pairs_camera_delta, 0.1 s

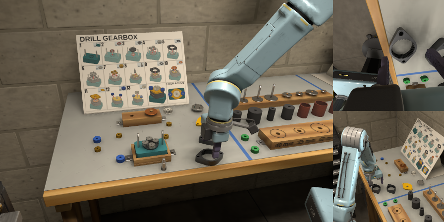R 135 116 712, -1 87 50, -22 -49 84, 70. Base. Camera 506, 1 -87 -50

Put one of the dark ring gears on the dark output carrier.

position x=+0 y=+7 z=+4 rotation rx=+0.0 ry=+0.1 rz=-0.1 | base forward=+0 left=+0 turn_left=+0.0
